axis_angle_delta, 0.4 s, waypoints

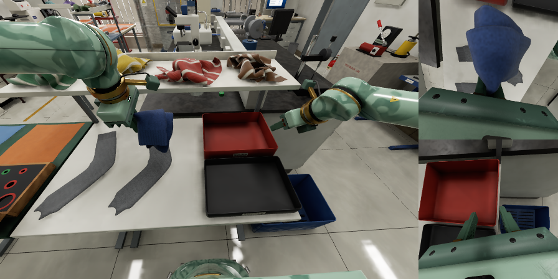R 535 -284 161, 52 15 -84, 26 -97 -1, 50. L 482 186 230, 21 0 -98, -98 0 -21, 8. Base. Head -3 48. Camera 173 -4 505, 67 -3 -74, -5 -100 0

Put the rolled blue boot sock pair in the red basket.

right position: 0.0 0.0 0.0
left position: 0.0 0.0 0.0; rotation: -0.90 -0.35 0.27 0.2; gripper: 0.4
base: 0.0 -1.8 0.0
head: -0.1 0.1
